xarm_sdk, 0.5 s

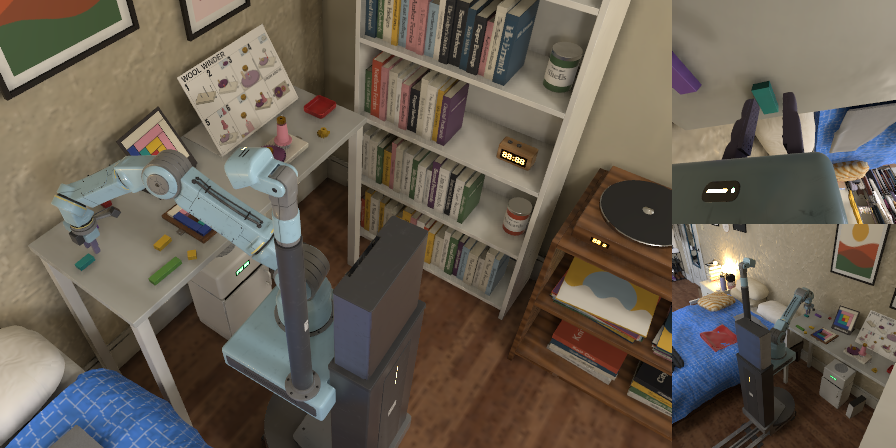R 668 174 62, -3 0 -100, -100 4 3, 29. Base. Camera -537 758 1393, 37 -57 -73, -84 -54 -1
arm.set_servo_cartesian([668.4, 174.4, 61.9, 178.3, 0.0, -92.3])
arm.set_gripper_position(345)
base.move(0.0, 0.0, 0.0)

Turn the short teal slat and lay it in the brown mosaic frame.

arm.set_servo_cartesian([685.2, 202.0, 43.8, 179.7, -0.1, -92.5])
